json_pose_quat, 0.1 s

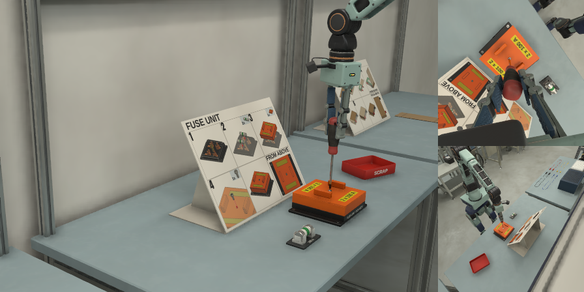R 453 -68 234, 0 2 -100, -89 45 1, 32. Base. Camera -148 1289 610, 56 -78 -29, -81 -59 2
{"arm": {"position": [0.453, -0.068, 0.234], "rotation": [0.003, -0.522, 0.853, 0.008], "gripper": 0.032}, "base": [0.000, 0.000, 0.000]}

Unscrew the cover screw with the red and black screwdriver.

{"arm": {"position": [0.452, -0.067, 0.225], "rotation": [0.003, -0.537, 0.843, 0.008], "gripper": 0.000}}
